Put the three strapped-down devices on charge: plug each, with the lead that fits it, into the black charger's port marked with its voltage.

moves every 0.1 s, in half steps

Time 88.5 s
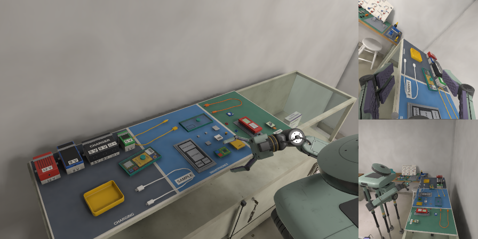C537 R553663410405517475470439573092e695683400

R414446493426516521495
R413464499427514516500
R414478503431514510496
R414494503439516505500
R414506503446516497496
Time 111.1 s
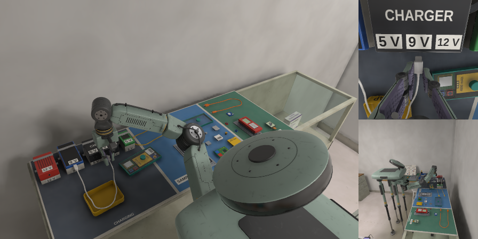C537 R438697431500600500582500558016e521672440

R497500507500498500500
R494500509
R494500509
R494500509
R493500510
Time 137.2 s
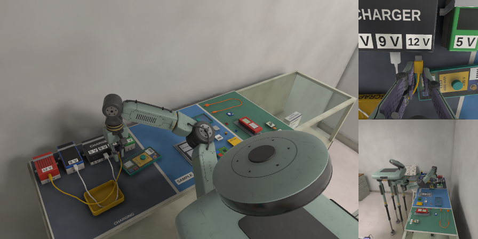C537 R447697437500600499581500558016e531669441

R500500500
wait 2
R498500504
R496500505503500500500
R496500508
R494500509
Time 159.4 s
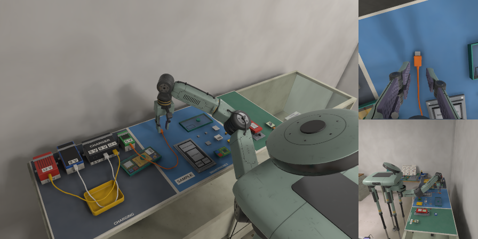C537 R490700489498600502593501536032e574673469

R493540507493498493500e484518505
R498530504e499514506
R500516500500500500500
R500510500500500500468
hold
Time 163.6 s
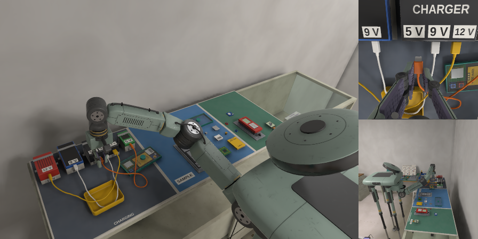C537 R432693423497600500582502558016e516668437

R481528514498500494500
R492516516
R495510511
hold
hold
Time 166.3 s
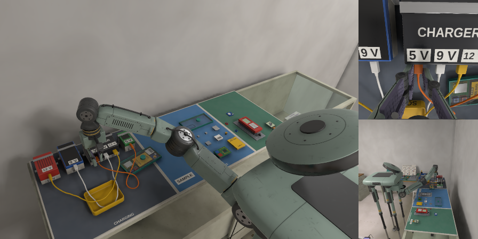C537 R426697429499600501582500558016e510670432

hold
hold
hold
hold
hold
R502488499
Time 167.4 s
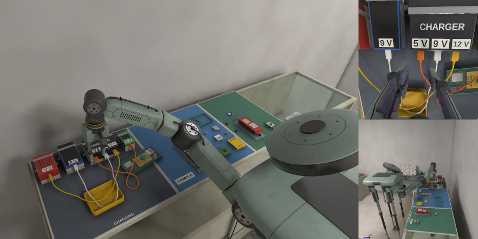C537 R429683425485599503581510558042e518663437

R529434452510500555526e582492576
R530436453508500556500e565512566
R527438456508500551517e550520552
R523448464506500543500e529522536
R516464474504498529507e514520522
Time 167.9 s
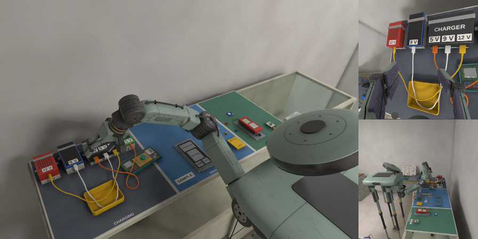C537 R436667413444582511570540560077e534664451

R508478484501498519500e508514514
R504488492500500510500
R502494496501500504500
R500498497
hold
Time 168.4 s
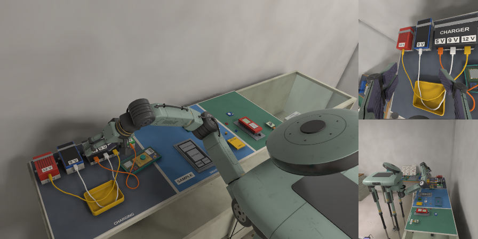C537 R438664411436576512565546561080e535666453

hold
hold
hold
hold
hold
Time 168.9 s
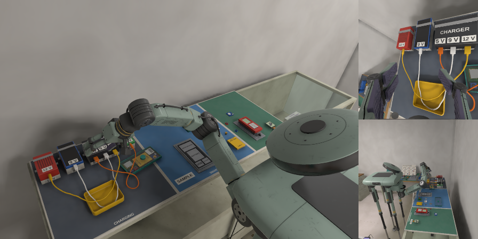C537 R438664411436576512565546561080e535666453

hold
hold
hold
hold
hold
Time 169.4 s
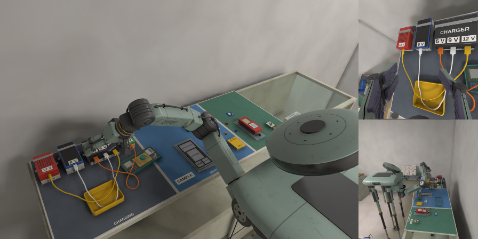C537 R438664411436576512565546561080e535666453

done
